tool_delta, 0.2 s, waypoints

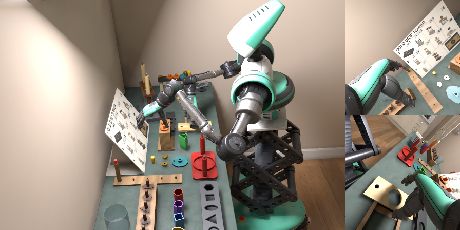R 36 1159 1726, 0 100 0, 0 0 -100, 86, tips 15 -4 124, 24 97 125, 6 97 125, -10 40 66, -21 39 60. L -152 918 1346, 0 100 0, 98 0 -21, 96, tips 15 12 123, 21 -106 124, 4 -106 125, -12 -107 122, -28 -104 102. Base. Camera 1226, -4 54 84, 100 8 0

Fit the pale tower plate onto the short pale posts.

R499499524500500500501t500500500i500500500m500500500r500500500l500500500 L500500500 B500500500
